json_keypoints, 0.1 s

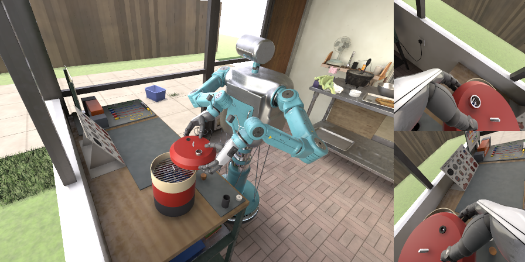R 548 113 330, 68 52 -52, 26 -83 -49, 80, tips 15 -1 125, 21 94 125, 4 94 125. L 588 256 331, 31 -79 -52, -66 -58 48, 80, tips 15 1 125, 21 -94 125, 4 -95 126. Base. Camera 971 702 832, -50 -67 -55, -82 58 5
{"right": {"points": [466.2, 51.1, 392.1, 535.1, 154.7, 354.3, 561.1, 71.4, 305.6], "thumb": [15.3, -0.9, 124.9], "index": [20.8, 93.9, 125.3], "middle": [3.7, 94.1, 125.3]}, "left": {"points": [550.7, 350.8, 394.0, 554.9, 226.7, 355.5, 621.0, 284.3, 307.2], "thumb": [15.2, 0.6, 124.5], "index": [21.3, -94.4, 125.4], "middle": [4.2, -94.8, 125.5]}, "base": [0.0, 0.0, 0.000]}

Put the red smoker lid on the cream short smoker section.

{"right": {"points": [466.6, 55.2, 392.4, 535.6, 154.6, 353.2, 559.5, 85.5, 311.0], "thumb": [15.4, -0.8, 124.9], "index": [21.8, 84.9, 126.3], "middle": [3.9, 83.7, 124.8]}, "left": {"points": [550.5, 343.6, 393.5, 557.0, 223.0, 353.5, 614.2, 269.7, 311.8], "thumb": [15.3, 0.5, 124.5], "index": [21.7, -86.2, 126.2], "middle": [4.2, -82.8, 125.5]}, "base": [0.0, -0.2, 0.000]}
